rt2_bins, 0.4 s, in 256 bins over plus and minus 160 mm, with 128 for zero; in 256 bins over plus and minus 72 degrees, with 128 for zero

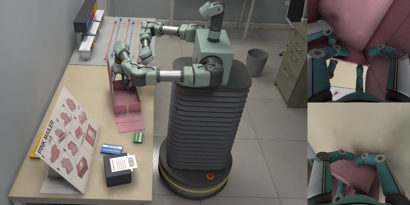R 507 -60 18, 52 11 -84, -77 48 -42, 14, tips 0 -21 132, -2 -2 129, -19 11 132. L 566 -16 64, 16 9 -98, 31 94 14, 45, tips 0 32 132, 27 -16 132, -26 -11 124. Base. Camera 339 1413 1105, 0 -77 -64, -100 -2 3

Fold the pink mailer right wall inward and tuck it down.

0 128 128 128 128 128 128 255 128 139 122 116 120 116 141 120 117 128 128 127 128 128 128 162 128 128 128 128 128 128 126 125 131 128 128 128
